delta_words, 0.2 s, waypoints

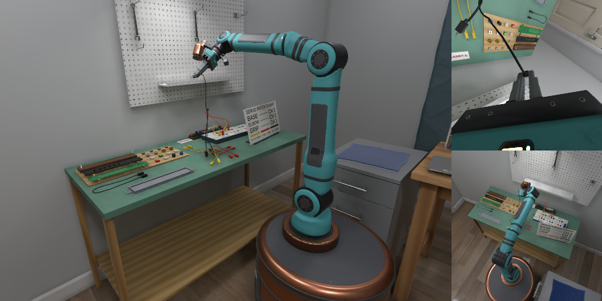R -146 81 1366, -68 66 -31, -11 -51 -85, 10. Base. Camera 1252, -1 34 94, 100 2 0

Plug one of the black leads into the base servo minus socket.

R left 10 up 70 away 17 tipnear 6 cw 8 tipright 5 close 3 B500500500
